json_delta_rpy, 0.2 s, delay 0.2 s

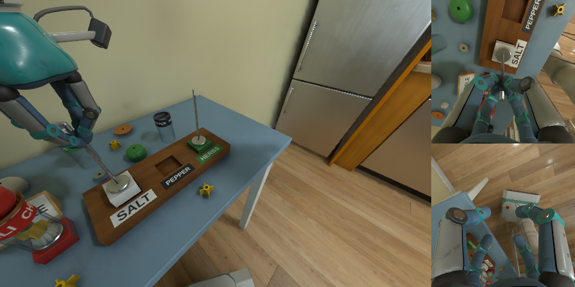R 296 -414 1124, -1 0 -100, -80 59 1, 49, tips 0 -31 123, 32 0 123, 0 31 123, -32 0 123. L 347 131 1005, 0 0 -100, 6 -100 0, 0, tips 0 5 123, 7 0 123, 0 -8 124, -6 0 123. Base. Head -13 42. Camera 158 -18 1129, 73 -16 -67, -22 -98 0

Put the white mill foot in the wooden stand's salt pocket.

{"left": {"position": {"x": 0.6, "y": -0.1, "z": -3.9}}}
